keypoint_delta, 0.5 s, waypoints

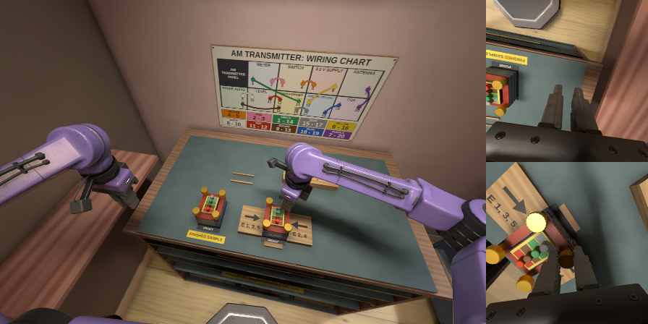R 149 555 318, 0 100 0, 57 0 82, 23. L -310 460 270, 0 100 0, -98 0 19, 17. Base. Head 5 48. Camera 662, 0 74 67, 100 0 0

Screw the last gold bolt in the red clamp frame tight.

R501500500502499533493499465 L501500499498500501498500501 B500500500
